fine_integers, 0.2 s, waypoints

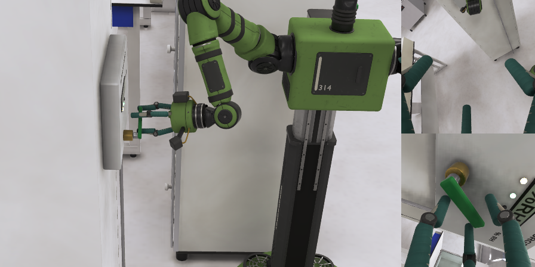R 304 -555 1170, -19 -97 -18, 71 -26 66, 56. L 403 67 1379, 6 -86 -51, -99 3 -17, 102. Camera 1785 -480 2052, -85 5 -53, 3 100 4
30417,-55506,117023,17187,5718,-7477,5604,40306,6746,137890,15281,-17300,10439,10198

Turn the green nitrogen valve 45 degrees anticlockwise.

30728,-53692,117326,17177,5709,-7468,8118,40359,6769,137881,15283,-17296,10436,10200
